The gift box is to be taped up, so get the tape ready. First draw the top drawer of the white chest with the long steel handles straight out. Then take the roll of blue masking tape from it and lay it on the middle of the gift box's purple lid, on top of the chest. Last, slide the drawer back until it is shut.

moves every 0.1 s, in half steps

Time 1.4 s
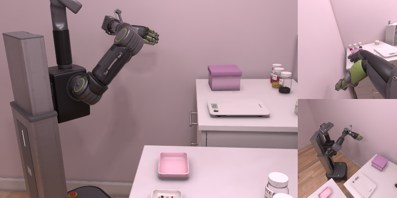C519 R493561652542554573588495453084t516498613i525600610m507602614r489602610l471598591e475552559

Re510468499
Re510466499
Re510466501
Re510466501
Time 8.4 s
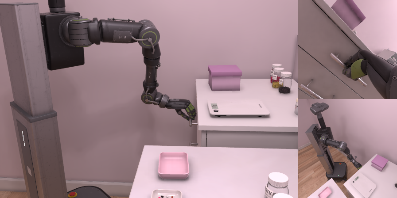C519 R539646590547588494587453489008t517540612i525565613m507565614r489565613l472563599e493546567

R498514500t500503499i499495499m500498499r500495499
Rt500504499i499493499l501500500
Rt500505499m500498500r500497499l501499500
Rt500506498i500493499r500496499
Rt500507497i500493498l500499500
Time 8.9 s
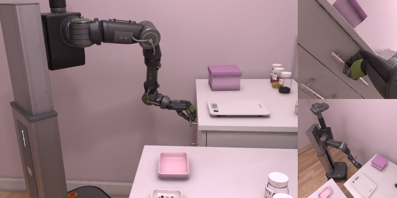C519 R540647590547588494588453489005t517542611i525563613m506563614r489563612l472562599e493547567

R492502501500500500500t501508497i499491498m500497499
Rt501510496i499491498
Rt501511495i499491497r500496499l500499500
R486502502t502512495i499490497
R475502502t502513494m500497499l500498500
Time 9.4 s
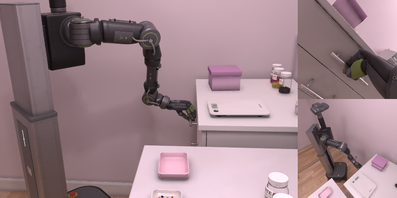C519 R540646590547588494587452489004t516542611i525563613m507562614r489562612l472562599e493547567

R459502504i499490497
R440502507t502511495i499491497m500498499
R418502510t502510496r500495498
R397502513i499491498
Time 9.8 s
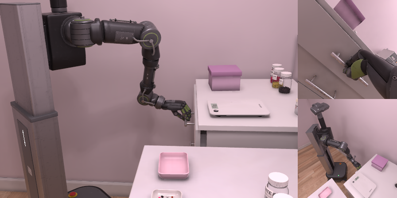C519 R532647591547588494587452489004t517542611i525563613m507562614r489563612l472562599e493547569

R387502514
R385502515r500497499e489522521
R383502515t501511495m499497499
R381502515t502512494i499490497
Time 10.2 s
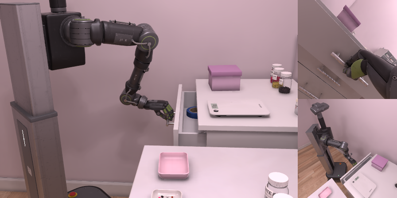C519 R512647593547588494587452489004t517543611i525563613m507562614r489563612l472562599e490551573

R378502516t502513494
R378502516i499489497m500496499r500496499
R381500515t502515493i499488496m500495498r500495499e463538543
R381500515t503517492i499486496e449532561
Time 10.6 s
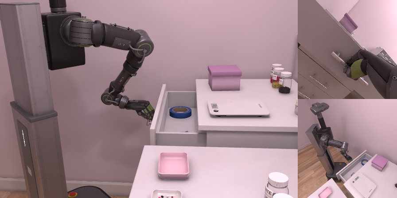C519 R490647596547588493587452489003t517544611i525563613m506562614r489564612l472563600e485558580

R381500515t502516492e434520577
R381500515r499494498e424514580
R389500514t502515493i498487496e426518564
R403500514t502514494i498488497r500495499e440524540
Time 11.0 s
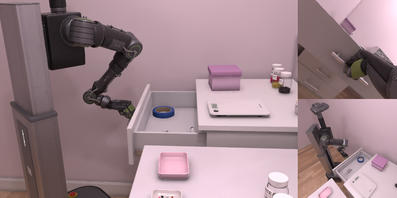C519 R469647598547588493587453489003t516544611i525563613m506562613r488563612l472563599e471561594

R422500511t502513494i498489497m500497499r500496499
R442500508
R463500505t502512494
Ri499489497
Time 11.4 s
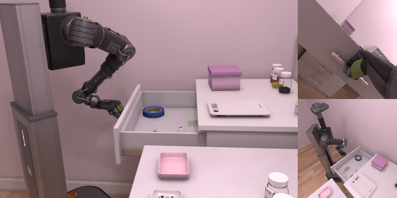C519 R458647600547588493587453489003t516543611i525563613m506562614r488563612l472562599e465565597

Rt502512495
Ri499490497
hold
Rt501509496i499492498m500498499r500497499
Rt501503499i500497500m500499500r500499500l500499500
R492500501t500500499i500501500m500501500r500501500l500501500
R492498501t500499500i500501500m500502500r500501500l500502500
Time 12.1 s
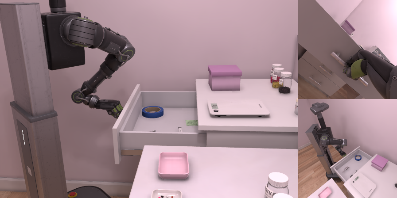C519 R457647600547588493588453489005t516542611i525564613m506563614r488564612l472563600e465565597

R494492501t500498500i500501500m500502500r500502500l500502500
R493472503500498500500t500497500i500501500m500502499r500502500l500503500
R489454506500494502500t500493501i500506501m500505500r500507500l500506500
R482452513497486508500t500485502i500512501m500511500r500511499l500511499
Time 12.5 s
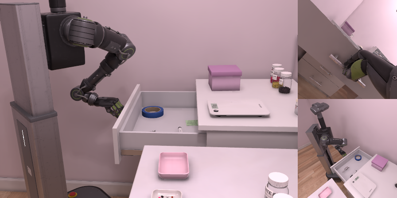C519 R456642600546589494588454491012t516538611i525567613m506566614r488568612l472565600e466562598

R478468523496476516500t500483502i500512501m500513501r500509499l500514499
R478488529493470519500r500508499
R475500531491466519500l499508499
R477504531489466517500
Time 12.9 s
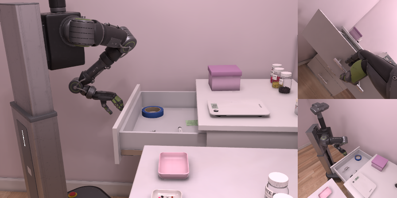C519 R451639606536593498593465510039t516523613i525577614m506579615r488579611l473578598e467555600

R479504533489466517500
R483502534490466515500
R485498532488464512500
R489492533488464510500e517470494
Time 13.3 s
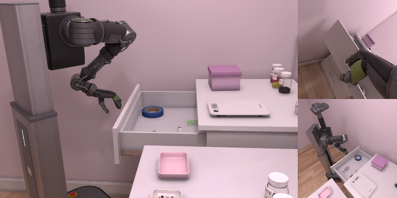C519 R447639612527596498590476535041t516522613i525578614m506579615r488580611l472580598e467549601

R495484534489464508500e526472486
R501476533489464504500e526462486
R507468533490464502500
R513458534492462501500
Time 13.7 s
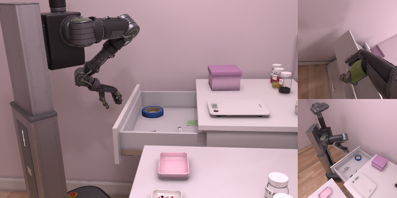C519 R447635619523597497579483558041t516522613i525578614m506579615r488580611l472580598e471541599

R519452533494462497500
R528446528495462495500
R533446525495462495500
R541446522497462495500
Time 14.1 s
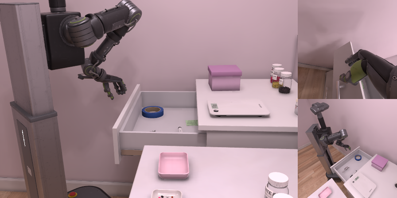C519 R452625625526596499560484578041t516522613i525578614m506579615r488580611l472580598e474525594

R548452517499462496500
R555458512497462493500
R558468506497462495500
R561478501497462495500
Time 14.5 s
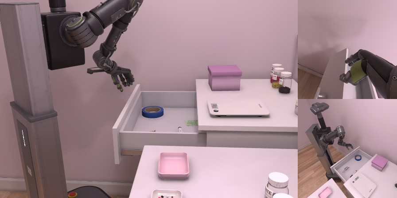C519 R463616628529596505537484592041t516522613i525578614m506579615r488580611l472580598e477510582

R563488495494462497500
R566500490495462495500
R566510490495462495500e529498440
R565518487493462495500e533512440
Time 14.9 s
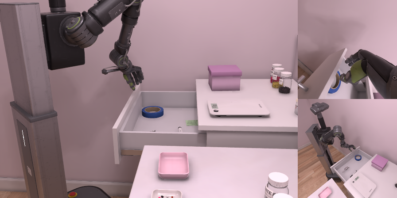C519 R476616627530595509510487599041t516522613i525578614m506579615r488580611l472580598e481505570

R563522487493462495500e535522442
R559528486495462495500
R554534488495462493500
R550540489497462493500
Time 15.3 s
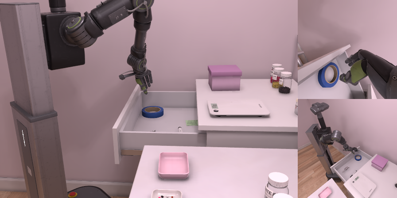C519 R489622624530594513483491598041t516522613i525578614m506579615r488580611l472580598e488511559

R546544491497462493500
R540548492499466494500
R529550496499468494500
R525548496501476494500
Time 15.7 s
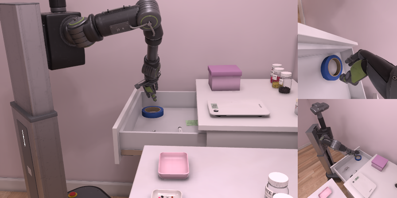C519 R496631623530593519459494591041t516522613i525578614m506579615r488580611l472580598e495529544

R521544495499486494500
R513532494501494496500
R502514502
hold
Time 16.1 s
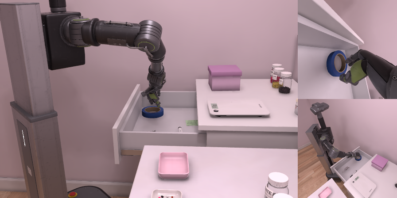C519 R500638622531593521453495588041t516522613i525578614m506579615r488580611l472580598e494545534

hold
R496498501
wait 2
R496498501
R496496501
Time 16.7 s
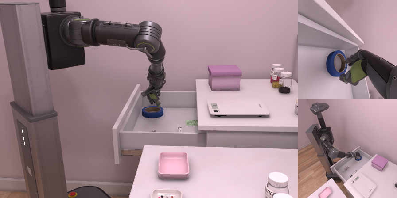C519 R500638622531593522453495588041t516522613i525578614m506579615r488580611l472580598e494545534

hold
hold
hold
R498514500
R500530498
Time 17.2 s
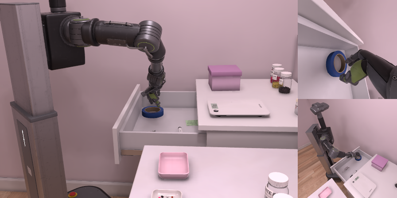C519 R500639622531593522453495588041t516522613i525578614m506579615r488580611l472580598e494545534

R503546496
R503548496
R500544498
R498536500
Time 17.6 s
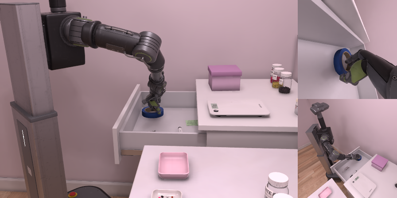C519 R500648621531593521453495588041t516522613i525578614m506579615r488580611l472580598e492555534

R498524500
R498516500
hold
R498502502
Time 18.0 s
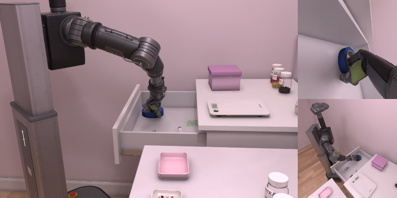C519 R500652621531593522453495588041t516522613i525578614m506579615r488580611l472580598e491559534

hold
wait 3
Rt500504500i500497500m500497500r500497500l500497501
Rt500510500i500491500m500491500r500492500l500492501
Rt500513500i500488499m500487500r500488500l500489501
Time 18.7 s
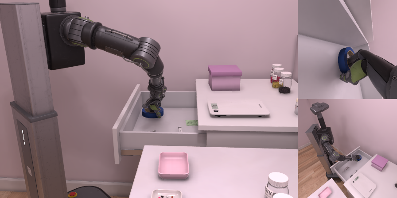C519 R500652621531593522453495588034t516525613i525574614m506576615r488577611l472577599e491559534

Rt500512500i500489499m500487500r500488500l500490501
Rt500504499i500498500m500498499
Rt502515494i499494499m500498498r500497499l500496500
Rt504529485i499487496m500496497r500495499
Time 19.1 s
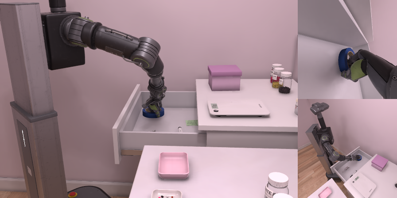C519 R500652621531593522453495588018t516533613i525566613m506567614r488568611l472567600e491559534

Rt505535481i498482495m500492497
Rr500494499
Rt506533482i499483495m499494499r500492498l500498500
Rt506534481
